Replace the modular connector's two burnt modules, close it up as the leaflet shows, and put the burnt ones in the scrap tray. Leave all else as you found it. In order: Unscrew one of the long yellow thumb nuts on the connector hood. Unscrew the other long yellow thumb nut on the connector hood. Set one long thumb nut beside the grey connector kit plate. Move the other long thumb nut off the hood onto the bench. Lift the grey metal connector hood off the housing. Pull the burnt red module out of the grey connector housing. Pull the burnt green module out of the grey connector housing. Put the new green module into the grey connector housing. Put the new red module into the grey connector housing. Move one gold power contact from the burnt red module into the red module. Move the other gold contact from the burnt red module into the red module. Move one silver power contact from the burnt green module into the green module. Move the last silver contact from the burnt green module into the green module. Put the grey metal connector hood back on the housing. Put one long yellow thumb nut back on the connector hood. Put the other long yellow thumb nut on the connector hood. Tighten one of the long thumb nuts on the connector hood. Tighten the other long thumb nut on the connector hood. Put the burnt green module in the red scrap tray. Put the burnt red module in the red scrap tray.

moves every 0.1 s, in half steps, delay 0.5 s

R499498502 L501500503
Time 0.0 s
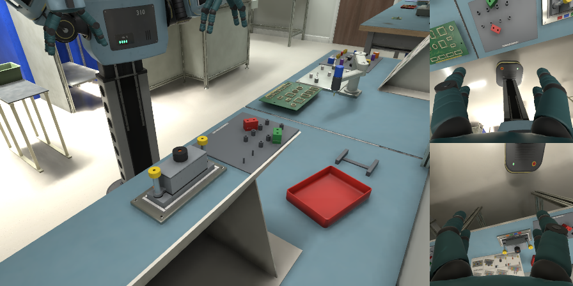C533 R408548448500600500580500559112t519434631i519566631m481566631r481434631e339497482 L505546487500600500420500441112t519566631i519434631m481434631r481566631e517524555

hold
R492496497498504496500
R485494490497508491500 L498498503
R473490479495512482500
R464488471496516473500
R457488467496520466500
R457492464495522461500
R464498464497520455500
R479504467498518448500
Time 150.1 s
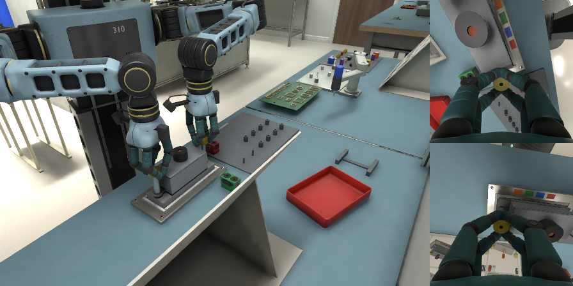C533 R463601381500600500568500573000t519495631i519506632m481507631r481494630e386544375 L489602414500600500475500597000t519503630i519495631m481494631r481506631e523538482

R497498501500370500500m500509501r500488501 L498498503500372500500t500510501i500488501m500490501
R500500500500360500500t500497500r500495500 L499500502500360500500t500503500i500495500m500495500r500504500
R500500500500358500500i500501500m500501500r500499500 L500500500500358500500i500499500m500499500e497488498
R499500502500358500500t500501500r500501500 L499500502500358500500i500501500
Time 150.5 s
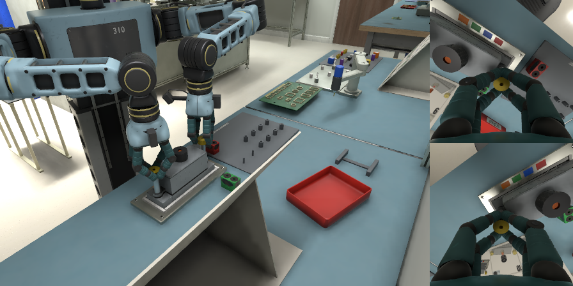C533 R463601381500600500588500547005t519488631i519510630m481511630r481490630e387543375 L489602413500600500508500600005t519511630i519490630m481490630r481510630e523537482

R498498503500358500500 L498498503500358500500
R498498503498358499500r500501500 L498498503500358500500
R499498502498358499500 L499498502500358500500
R499500502498358499500 L499500502500358500500e495486497
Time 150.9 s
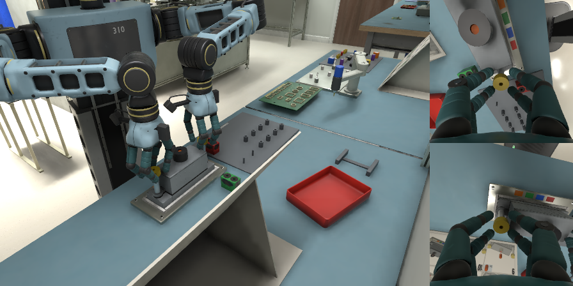C533 R463602381500600500525500597023t519480631i519519631m481519631r481480631e387544375 L489602414500600500432500573024t519519631i519480631m481481631r481519631e523537481

R499500502500358500500 L497500501500358500500
R497500501500358500500 L497498501501358498500
R497498501500358500500 L499498502501358498500
R497498501498358499500 L499498502500358500500e494484498
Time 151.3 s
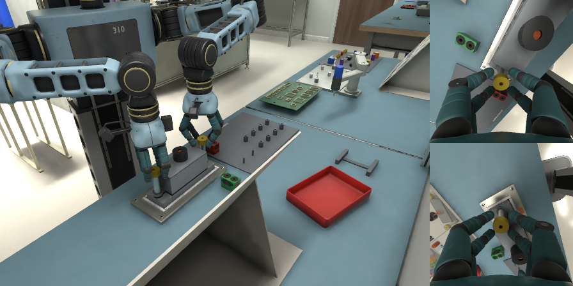C533 R463601381500600500441500580022t519481631i519519631m481519631r481481631e386545375 L489602414500600500400500493022t519519631i519481631m481481631r481519631e523535482

R499498502498358499500e502494501 L499498502498358499500
R499498502500358500500 L499498502500358500500
R499498502500358500500 L499498502500358500500
R499500502500358500500 L499500502500358500500
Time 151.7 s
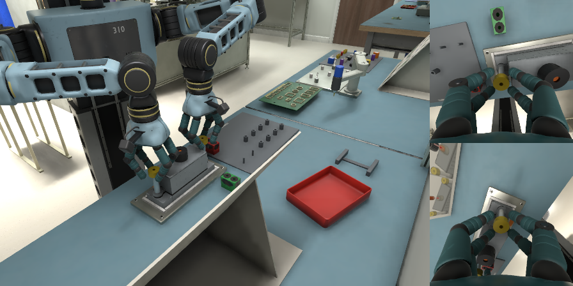C533 R463602381500600500400500505022t519481631i519519631m481519631r481481631e387546375 L489602414500600500442500419022t519519631i519481631m481481631r481519631e522532481

R499500502500358500500 L499500502500358500500e492480494
R498500503500358500500 L499498502500358500500
R498498503500358500500 L499498502500358500500
R497498501500358500500 L499498502500358500500
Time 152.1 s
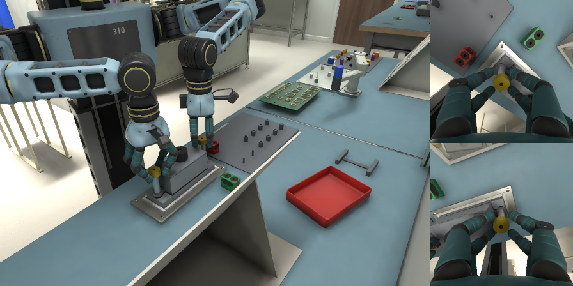C533 R463601381500600500433500426022t519481631i519519631m481519631r481481631e387545375 L489602414500600500526500404022t519519631i519481631m481481631r481519631e521529481

R497498501500358500500 L499500502500358500500
R499500502500358500500t500504500i500496500m500496500r500505500 L499498502500358500500t500496500i500505500m500505500r500496500e487480494
R499500502500358500500 L499500502500360500500
R499498502500366500500t500504500i500496500r500505500 L499498502500366500500t500496500i500505500m500505500r500496500
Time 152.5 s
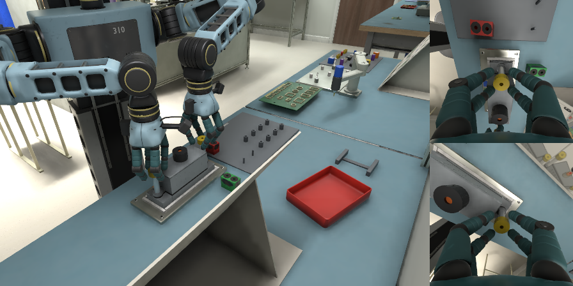C533 R463602382500600500515500401022t519481631i519519631m481519631r481481631e387546375 L489602414500600500591500459022t519519631i519481631m481481631r481519631e519526481

R499498502500408500500t500504500i500496500m500496500r500505500 L499498502499408502500t500496500i500505500m500505500r500496500
R499500502500454500500t500504500i500496500m500496500r500505500 L499498502499452502500t500496500i500505500m500505500r500496500
R499500502500486500500t500504500i500496500r500505500 Lt500496500i500505500m500505500r500496500
Rt500504500i500496500m500496500r500505500 Lt500496500i500505500m500505500r500496500
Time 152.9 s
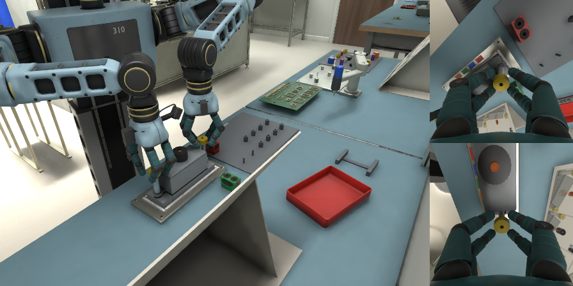C533 R463602381500600500586500449016t519484631i519517631m481517631r481484631e387547375 L489602414500600500589500545016t519516631i519484631m481484631r481517631e517522480

Rt500504500i500496500m500496500r500505500 Lt500496500i500505500m500505500r500496500
Rt500504500i500496500m500496500r500505500 Lt500496500i500505500m500505500r500496500
Rt500505500i500496500m500496500 Lt500500501r500496501
Ri500495500m500501500r500503500 Lt500501500r500496500
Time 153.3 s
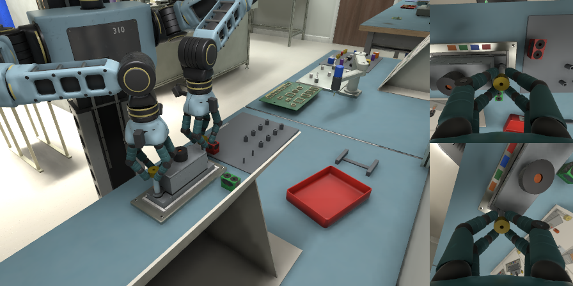C533 R463602381500600500599500488007t519489631i519512631m481512631r481489631e386547375 L489602414500600500563500577006t519512631i519489631m481490631r481512631e517521481

Rt500502499i500497499m500497499r500504498 Lt500498499i500504498m500504498r500498499
R499500502500526500500t500505497i500491496m500491496r500510495 L498500503500528500500t500494498i500509496m500509496r500493497
R499500502500572500500t500507497i500489495m500488496r500512495 L498500503500574500500t500492497i500512494m500513494r500490495
R499498502500614500500r500511495 L499500502500614500500i500511495
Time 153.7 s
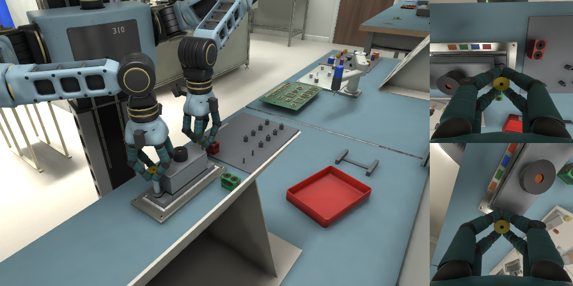C533 R463601381500600500599500488000t519493631i519509631m481509631r481493632e386547375 L489602413500600500563500577000t519509631i519493632m481493632r481508631e517521481

R499498502500636500500m500490496 L499500502501634498500m500511495e508518498
R499498502500642500500 L499498502501642498500
R499498502500642500500 L499498502500642500500
R499498502500642500500e502490501 L501500503500642500500
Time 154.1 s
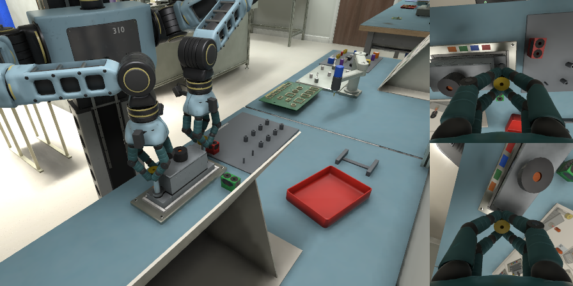C533 R463602381500600500596500472000t519495631i519507631m481508631r481496631e386547375 L489602413500600500576500565000t519507631i519494631m481495631r481507631e517522481

R499498502498642499500 L501500503500642500500
R499498502498642499500 L499500502500642500500e506516499
R499498502500642500500 L499498502500642500500
R499498502500642500500 L499500502498642499500
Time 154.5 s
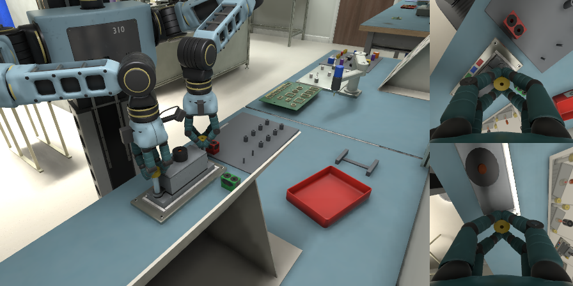C533 R463602381500600500531501405000t519495631i519507631m481505630r481498630e387547375 L489602413500600500597500475000t519506630i519494631m481495631r481507631e519525481

R497498501500642500500 L499500502498642499500
R497498501500642500500 L499500502500642500500
R497498501500644500500 L499498502500642500500e504514501
R497498501500644500500 L499498502500642500500
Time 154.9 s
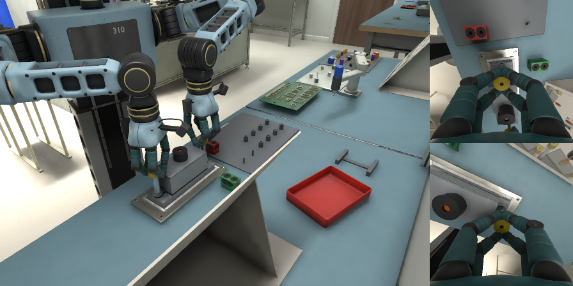C533 R463602381500600500456500410000t519495631i519507631m481505630r481498630e387545375 L489602414500600501552501414000t519506630i519494631m481495631r481507631e520528481

R497498501500642500500 L497498501500642500500
R496498502500642500500 L497500501500642500500
R496498502500642500500 L497500501500642500500e503510499
R496498502500642500500 L497500501500644500500
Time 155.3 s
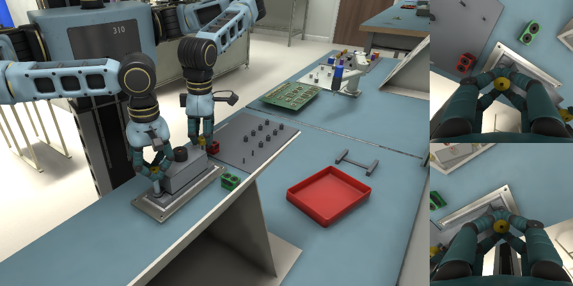C533 R463602381500600500403500477000t519495631i519506631m481505630r481498630e386545375 L489602414500600500467500406000t519506630i519494631m481495631r481507631e521532481

R498498503500642500500 L497498501500644500500
R498498503500642500500 L497498501499642502500
R496498502500642500500 L496500502499642502500
R496498502501642498500e503492502 L496500502500642500500e501508498
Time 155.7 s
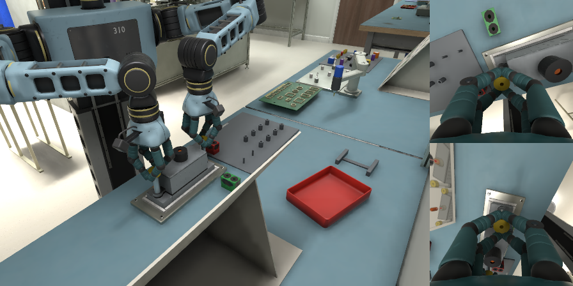C533 R463602381500600500428500569000t519495631i519506631m481504630r481498630e386545375 L489602414500600500403500477000t519506630i519494631m481495631r481507631e522534481

R496498502501642498500 L496498502500642500500
R498498503501642498500 L498498503500642500500
R498498503502642501500 L498500503500642500500
R499500502502616501500t499505497i500492496m500495497r500505497 L499500502500616500500t499496498i500509496m500508496r500493496
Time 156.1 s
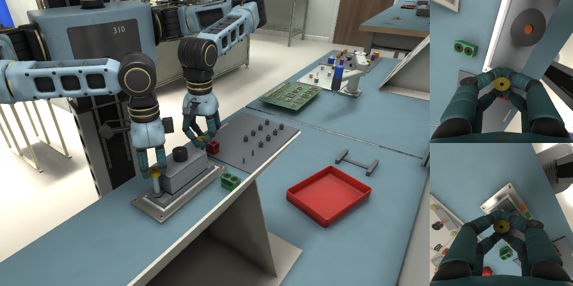C533 R463602381500600500497500600000t519495631i519506631m481504630r481498630e386545375 L489602413500600500414500552000t519506630i519494631m481495631r481507631e523536482

R499498502500570500500t499497499i500500499m500503500r500496500 L499500502500570500500t499503499i500500498m500499498r500500498
R498498503500502500500t500489500i500509500m500511501r500486501 L498498503500502500500t499510501i500490500m500489500r500509500e498498496
R498498503500434500500t500487501i500513501m500514502r500483502 L498498503500432500500t500512501i500487500m500486500r500511501e497488498
R498498503500386500500t500488501i500513501m500514502r500483502 L498498503500386500500t500510501i500487500m500486500r500511501
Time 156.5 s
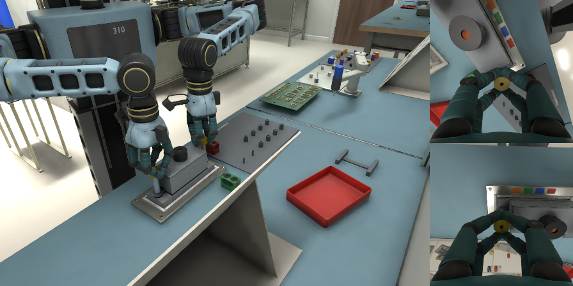C533 R463602381500600500575500566000t519495631i519506631m481505630r481498630e386543375 L489602413500600500486500599000t519506630i519494631m481495631r481507631e523538482

R499500502500364500500t500495500m500508501 L499500502500364500500t500505500i500493500m500493500r500506500
R498500499500358500500i500503500m500503500r500497500 L500498500500358500500t500501500i500498500r500502500
R499500502500358500500t500501500 L500498500500358500500
R499498502498358499500i500499500m500499500 L499498502500358500500e497490498
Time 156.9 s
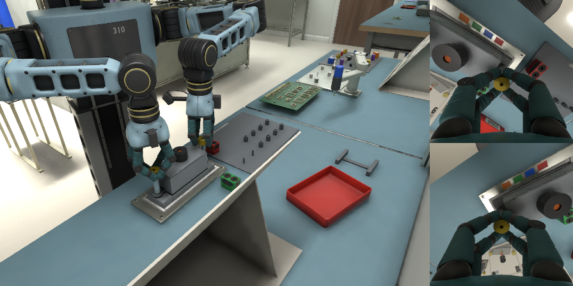C533 R463602381500600500584500555011t519485631i519513631m481513630r481488630e387543375 L489602414500600500499500600012t519515631i519487631m481487631r481514631e523538482

R498498503498358499500r500501500 L498500503500358500500
R499498502500358500500 L498498503500358500500
R499500502500358500500 L499498502500358500500e495486497
R499500502500358500500 L499500502500358500500
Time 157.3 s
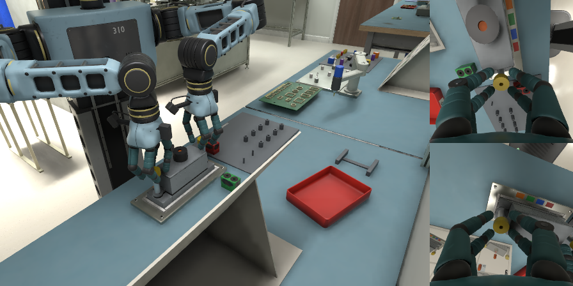C533 R463602381500600500502500600023t519481631i519520631m481520631r481480631e387545375 L489602413500600500417500556022t519519631i519481631m481481631r481519631e523537482

R497500501500358500500 L497500501500358500500
R497498501498358499500e500498500 L499498502501358498500
R499498502498358499500 L499498502501358498500
R499498502498358499500 L499498502500358500500
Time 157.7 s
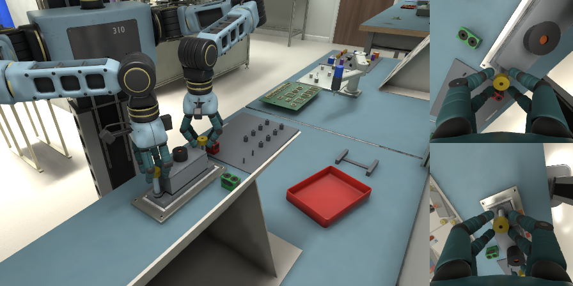C533 R463602381500600500432500573022t519481631i519519631m481519631r481481631e387545375 L489602414500600500402500482022t519519631i519481631m481481631r481519631e522535482

R499498502500358500500 L499500502500358500500e494484498
R499498502500358500500 L499498502500358500500
R499498502500358500500 L499498502500358500500
R496500502500358500500 L497498501500358500500
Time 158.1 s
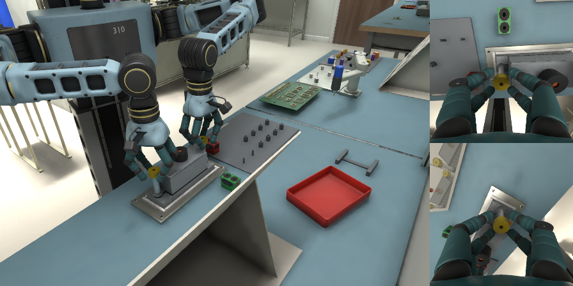C533 R463602381500600500400500493022t519481631i519519631m481519631r481481631e386545375 L489602414500600500452500413022t519519631i519481631m481481631r481519631e522532481

R496500502500358500500 L499500502500358500500
R499500502500358500500 L499498502500358500500e490482493
R499498502500358500500 L499498502500358500500
R499498502500358500500 L499498502500358500500
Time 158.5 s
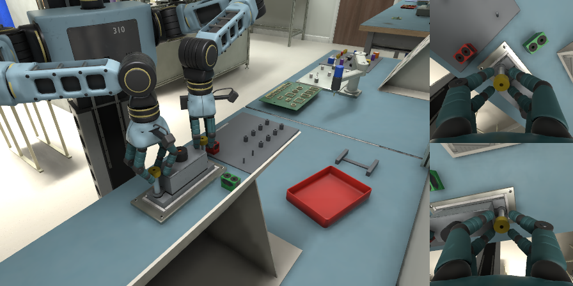C533 R463602381500600500442500419022t519481631i519519631m481519631r481481631e387546375 L489602414500600500537500407022t519519631i519481631m481481631r481519631e521529481

R499500502500358500500 L499500502500358500500
R499500502500358500500t500506500i500494500m500494500r500506500 L499498502500358500500t500495500i500504500m500504500r500495500e486478493
R499500502500358500500e502494501 L499500502502358501500
R497498501500384500500t500506500i500494500m500494500r500506500 L499498502500384500500t500495500i500505500m500504500r500495500
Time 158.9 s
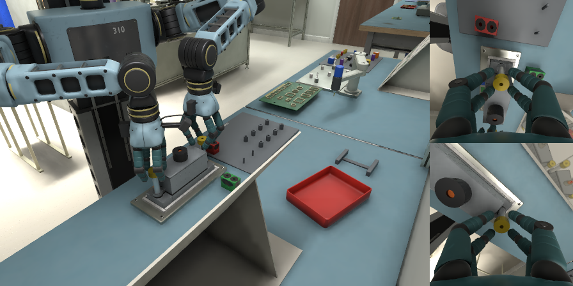C533 R463602381500600500526500403022t519481631i519519631m481519631r481481631e387547375 L489602414500600500595500470022t519519631i519481631m481481631r481519631e520526481

R497498501500432500500t500506500i500494500m500494500r500506500 L499498502500432500500t500495500i500504500m500504500r500495500
R499498502500472500500t500506500i500494500m500494500r500506500 L498498503500472500500t500495500i500504500m500504500r500495500
Rt500506500i500494500m500494500r500506500 Lt500495500i500505500m500504500r500495500
Rt500505500i500494500m500494500r500506500 Lt500495500m500504500r500495500
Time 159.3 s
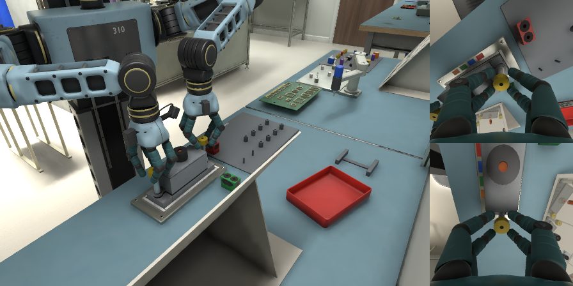C533 R463602381500600500595500469012t519486631i519515631m481514631r481485631e386547375 L489602414500600500578500563015t519515631i519484631m481484631r481515631e517522480

Rt500502499i500497499m500497499r500503499 Lt500495500i500505500m500504500r500495500
Rt500506497i500490496m500491496r500509496 Lt500496500i500505500m500504500r500495500
Rt500508497i500488495m500489495r500511495 Li500505500m500504500r500500499
R499498502500526500500t500510496i500485493m500485493r500515493 L497500501500528500500i500499500m500505500r500500499
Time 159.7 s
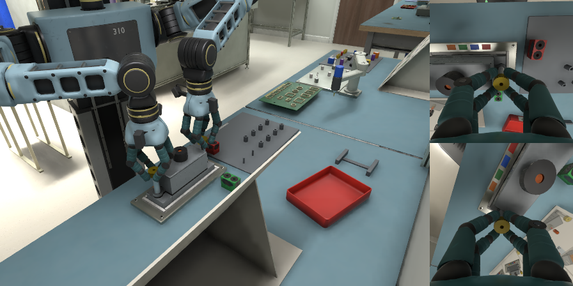C533 R463602381500600500599500489001t519492631i519509632m481509632r481491632e386546375 L489602414500600500563500578005t519510631i519488631m481487631r481510631e517521480

R499498502500574500500t500511495i500484492m500484492r500516492 L497500501500574500500i500502499m500501499r500497499
R499498502500616500500i500483491 L499500502500614500500t500494497i500508496m500505497r500491497
R498498503500636500500m500484492r500516492 L499500502500636500500t500491496i500514494m500510495r500485494e510518499
R498498503500640500500 L499498502500642500500t500489494i500518491m500514493r500482491
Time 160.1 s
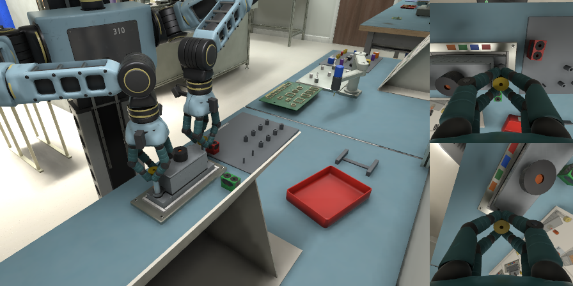C533 R463602381500600500599500489000t519495631i519507632m481506631r481493631e386546375 L489602414500600500563500578000t519506632i519492632m481491631r481508632e517521480

R498498503500642500500i500483491 L499498502500642500500
R499498502500642500500 L498498503500642500500
R499498502500642500500 L498498503500642500500
R499498502498642499500 L498498503500642500500e507518500
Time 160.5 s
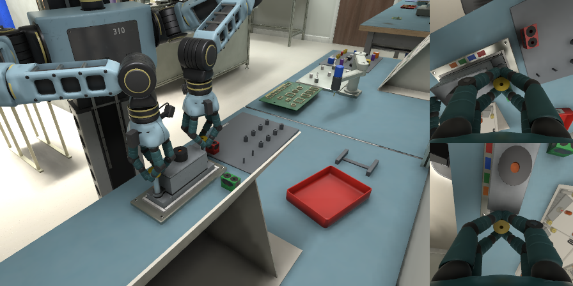C533 R463602381500600500577500436000t519495631i519506631m481506631r481494631e387546375 L489602414500600500595500530000t519504631i519492631m481493630r481506631e518524481

R498498503498642499500 L499498502500642500500
R498498503500642500500 L499498502500642500500
R499498502500644500500 L499498502498642499500
R499498502500644500500 L498498503499642502500e504512501
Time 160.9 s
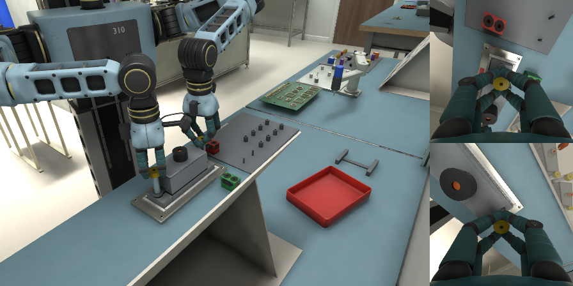C533 R463602381500600501488501401000t519495631i519506631m481506631r481494631e387546375 L489602413500600500577500436000t519503630i519492631m481496629r481504630e520528481

R498498503500642500500 L498498503499642502500
R498498503500642500500 L498498503500642500500
R498498503500642500500 L499498502498642499500
R499498502500642500500 L499498502498642499500
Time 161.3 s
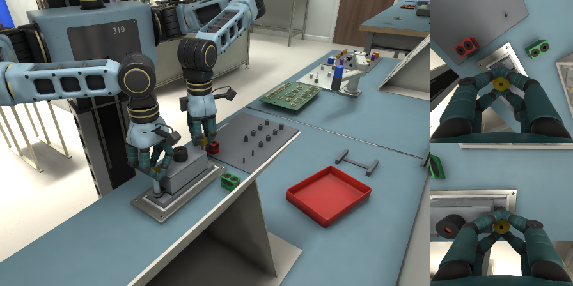C533 R463602381500600500422500437000t519495631i519506631m481506631r481494631e386546375 L489602413500600501510500401000t519501629i519495630m481496629r481504630e521531481

R498498503500642500500 L501498503500642500500e503514499
R499498502500642500500e502494501 L501498503500642500500
R499498502500642500500 L499498502500642500500t499493497
R499498502500642500500 L499498502500642500500
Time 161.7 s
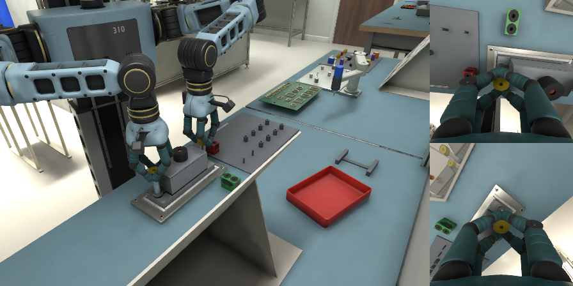C533 R463602381500600500402500521000t519495631i519506631m481506631r481494631e386546375 L489602413500600500430500429000t520501629i519494631m481496629r481504630e522533481

R498498503500642500500 L499498502500642500500
R499498502500642500500m500483491 L499500502500642500500e499508497
R497498501500644500500e502496501 L499500502500642500500
R497498501501644498500t499510495m500486492 L499500502500644500500
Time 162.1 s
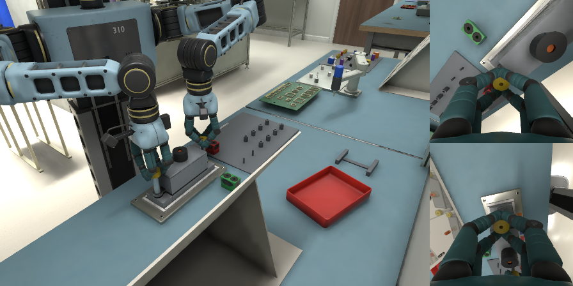C533 R463602381500600500454500589000t519495631i519506631m481506631r481495631e386545375 L489602414500600500400500509000t520501629i519494631m481496629r481504630e523535481

R496498502501642498500t499508497i500490495m500489495r500508496 L498500503500644500500t499494497i500516492m500510495r500484492
R497500501500616500500t499508496i500489494m500487494r500509495 L499498502500616500500i500518491m500510495r500485492
R497498501500570500500t499509496i500489495m500485493r500510495 L497498501500568500500t499494497
Ri500488494m500484492r500509495 L498498503500528500500
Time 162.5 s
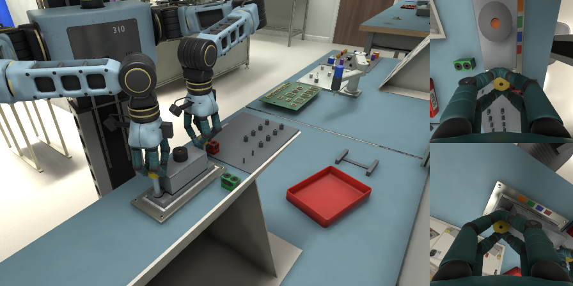C533 R463602381500600500549501587000t519495631i519504630m481506631r481497630e387544375 L489602413500600500453500588000t520500629i519492632m481497629r481505630e523537482

R498498503t500513494i500487493m500482490r500510494 Lt499496498i500517492m500508496r500487493
Rm500481490 Lt499494497i500519491m500509495r500485492
Li500520490m500510495r500484492
Rt499511494i500489494m500484492r500507496 Lt499496497i500518491m500508495r500487493
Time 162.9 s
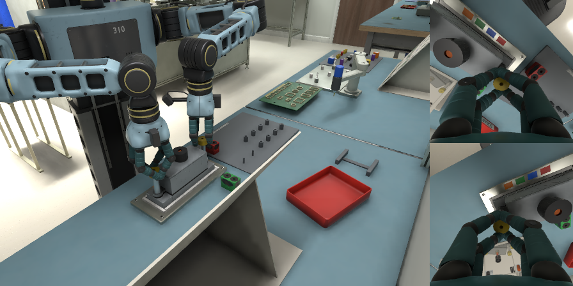C533 R463602381500600500591500542000t519494632i519502630m481508632r481500628e387544375 L489602413500600500514500599000t520500629i519491632m481497629r481505631e523538482

Rt499502497i500499498m500494496r500497500 Lt499505500i500507495m500499499r500498497
Rt499492499i500512501m500506499r500486503 Lt499515502i500495498m500488502r500510500
Rt500489499i500516501m500511499r500482503 Lt499517502i500490499m500484503r500515501
Rt500491500i500517502r500480503 L497498501t499515502m500483503r500516502
Ri500511501m500507500r500483502 Lm500491502r500509501
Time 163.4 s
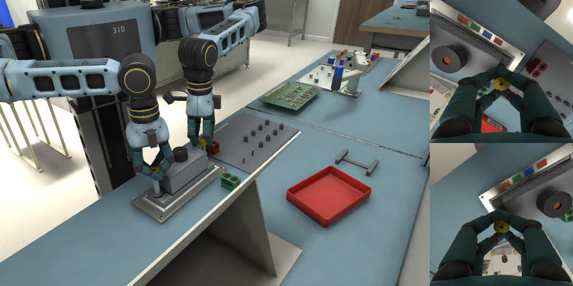C533 R463602381500600500591500541000t519493632i519503630m481508632r481500628e386544375 L489602413500600500515501599000t520500629i519490632m481497629r481504631e523538482

Ri500504500r500494500 Lt500502500m500497500r500503500
Rr500500501
R500494500i500499500r500503500 L499494502t500499500
R499484502 L498482503
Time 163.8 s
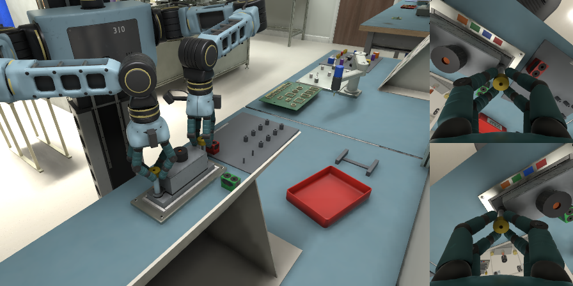C533 R463602382500600500591500541017t519483631i519516631m481516631r481485631e387544375 L489602414500600499515501599018t519518631i519483631m481483631r481516631e523538482

R499464502 L499472502502498501500t500512500i500488500m500488500r500512500
R498440503 L502468497501494503500t500517500i500483500m500483500r500517500
R496422499500496500500t500488500i500512500m500512500r500488500 L510474485501478510500
R492414497500490500500t500481500i500519500m500519500r500481500 L522482471500456522500m500492500
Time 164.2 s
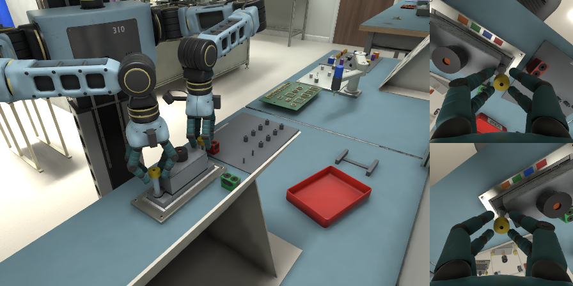C533 R463602381500600500591500540022t519481631i519520631m481519631r481480631e387544375 L489602413500600500516500599023t519520631i519481631m481481631r481519631e523538482

R477424487502472501500 L534490456498432535500t500502500
R457442474502446501500t500491500 L544492445493416543500e508520510
R436466459500418500500i500504500e442490490 L549496441487408544500
R418484450500396500500 L549498441480406544500
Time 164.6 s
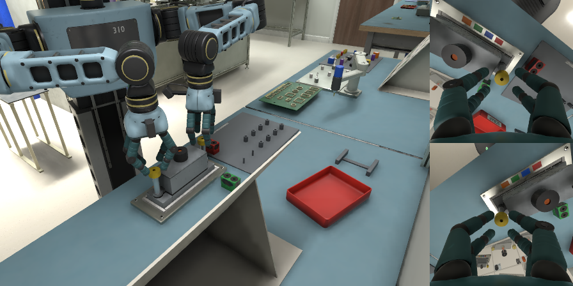C533 R463593381500600500591500541027t519478631i519522631m481521631r481479631e386540375 L489597413497600500511500599051t518534631i519467631m481467631r481533631e523537482

R410494444499386502500 L546510449474412538500
R410498444499386502500 L539530459476426529500
R423500453499402502500 L531552472479448520500
R443500467499426502500 L516572487488472511500
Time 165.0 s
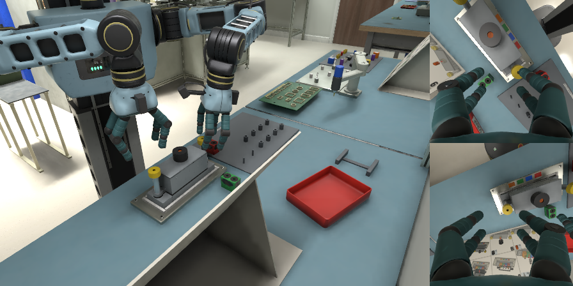C533 R457582377500600500576500566059t519462631i519537631m481537631r481463631e380536374 L496596403475597491464500593056t518536631i519464631m481464631r481536631e524540484

R466500479499454502500 L505572496493488503500
R482500491 L500558500
L498536503
L498516503
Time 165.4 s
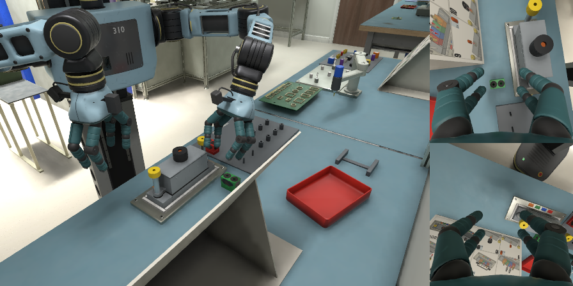C533 R441581367501600500517500598060t519462631i519538631m481538631r481462631e365538373 L503600394467588465426499567056t518536631i519464631m481464631r481536631e528546490

hold
R499500502500500500500 L499500502
R499500502
hold
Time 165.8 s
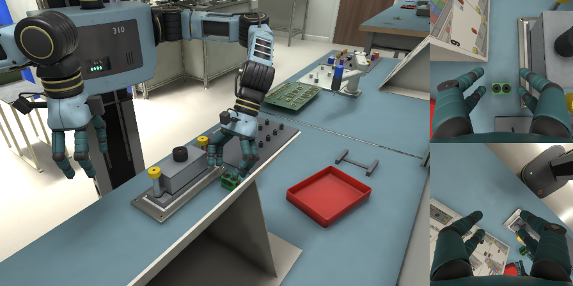C533 R437581364500600500497500600060t519462631i519538631m481538631r481462631e362539373 L504611393468586461422500563056t518536631i519464631m481464631r481536631e528551491

L499504502
L499514502499498502500
L499524502
L499526502
L499522502t500495500i500505500m500505500r500495500
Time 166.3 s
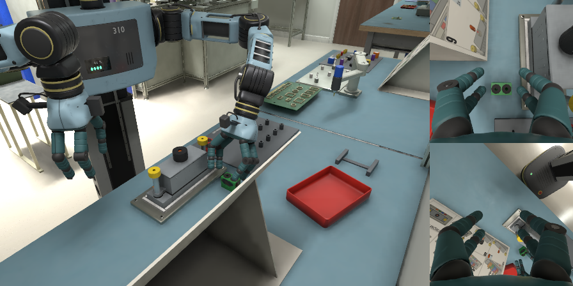C533 R437581364500600500497500600060t519462631i519538631m481538631r481462631e362539373 L504612393468586461422500563056t518536631i519464631m481464631r481536631e528552491

L499516502
L499510502t500495500i500505500m500505500r500495500
Lt500495500i500505500m500505500r500495500
Lt500495500i500505500m500505500r500495500
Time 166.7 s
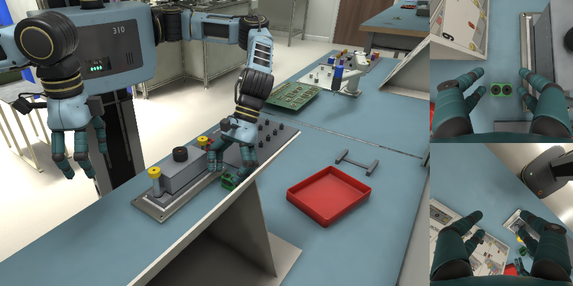C533 R437581364500600500497500600060t519462631i519538631m481538631r481462631e362539373 L504615393468586460422500562056t518536631i519464631m481464631r481536631e528553491

Lt500494499i500508499m500509499r500492499
Lt500488497i500519495m500519495r500480495
Lt500501500i500501500m500502500r500498500
L499492502t500504501i500495501r500498500
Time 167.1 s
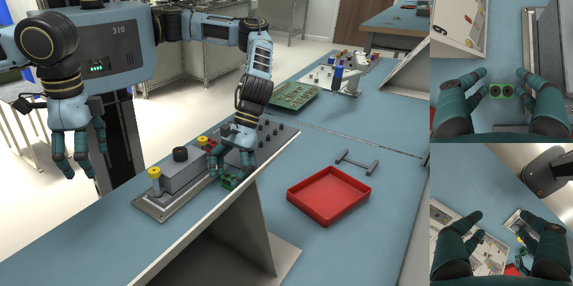C533 R437581364500600500497500600060t519462631i519538631m481538631r481462631e362539373 L504618393468586460422500562043t518529631i519470631m481470631r481530631e527554491

L499484502
L502468501500498500500
L507448500500494500500m500503499r500496499
L524440497500482500500
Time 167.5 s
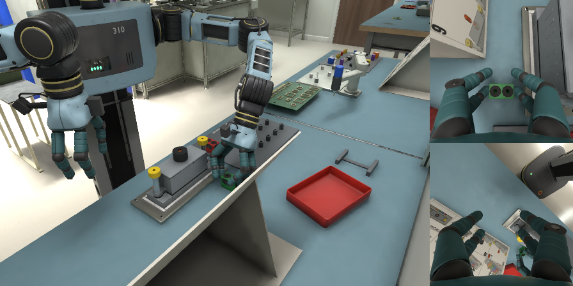C533 R437581364500600500497500600060t519462631i519538631m481538631r481462631e362539373 L504618393468586460422500562023t519521630i519482629m481472631r481528631e527554491

L549448492500466500500m500504499
L582464485500444500500r500496499
L614480477500424500500r500495499e499476497
L635492475501410498500m500505499
